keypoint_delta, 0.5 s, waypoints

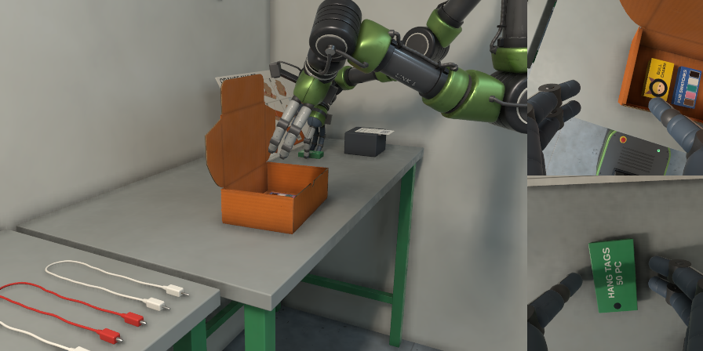R 155 368 1564, -15 99 6, 43 1 90, 68, tips 0 -43 145, 12 42 147, -12 42 147. L 39 192 890, -41 90 14, 26 -3 97, 69, tips 0 44 145, 12 -43 147, -12 -43 147. Base. Camera 387, 0 28 96, 100 1 0

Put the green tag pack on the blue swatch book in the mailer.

R500501500511501522489500476t500514500i500486500m500487500 L500500500501500505499500496t500501500i500500500m500500500 B500500500
